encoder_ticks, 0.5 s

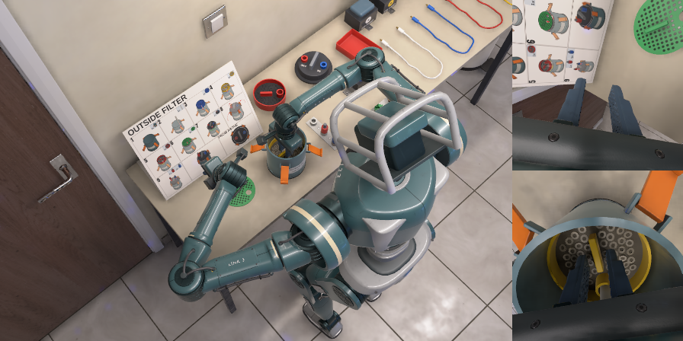R joints 78 17 -96 98 -102 82 -6, 399 -4 93, -1 1 -100, 100 -1 -1, 22. L joints 79 70 -83 134 -126 80 -23, 433 267 210, 54 6 -84, -84 2 -54, 30. Torso joints 431. Base. Camera -220 553 1655, 36 -25 -90, -65 -76 -5
2938,2237,959,3167,889,2984,1976,22,2945,2849,1107,3578,612,2956,1781,30,431,0,0,2048

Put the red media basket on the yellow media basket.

3038,2260,1042,3212,977,3069,1995,22,2945,2848,1107,3578,612,2956,1781,30,431,0,0,2048
